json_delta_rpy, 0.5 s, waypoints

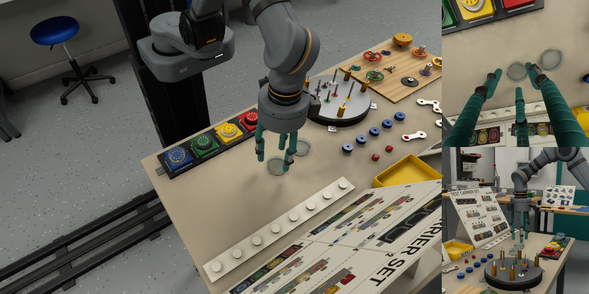R 582 20 48, -2 0 -100, -50 86 1, 59. Base. Camera 907 -279 616, -58 27 -77, 51 86 -8

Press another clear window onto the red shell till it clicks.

{"arm": {"position": {"x": 4.1, "y": 2.2, "z": -10.3}, "rotation": {"roll": 0.2, "pitch": -0.6, "yaw": -0.9}}, "base": {"forward": 0.0, "left": 0.2, "turn_left": 0.0}}
